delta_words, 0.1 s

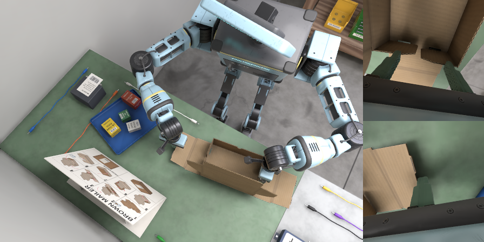R -87 1195 413, -1 100 1, -93 -1 38, 0. L 285 1149 273, 0 100 0, 39 0 92, 86. Base. Camera 1232, -4 91 41, 100 5 0

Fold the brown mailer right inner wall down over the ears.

R right 15 up 18 near 7 tipaway 0 L down 9 away 1 tipaway 0 B500500500
